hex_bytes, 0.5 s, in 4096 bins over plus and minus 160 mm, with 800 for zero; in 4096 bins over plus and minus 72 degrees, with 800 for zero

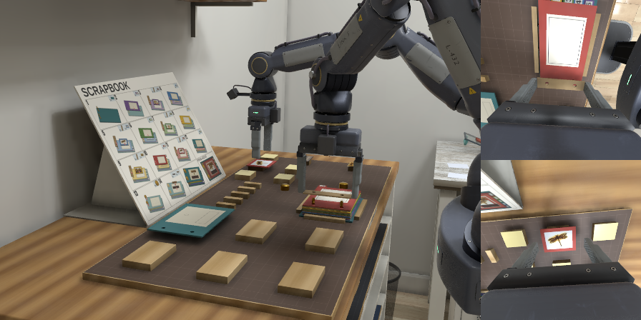R 62 310 1484, 0 100 0, 33 0 94, 92. L 176 302 1080, 0 100 0, 94 0 -34, 95. Base. Camera 374, 0 22 97, 100 -1 0

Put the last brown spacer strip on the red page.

80080080080080080029E8038008808008008003AF800800800
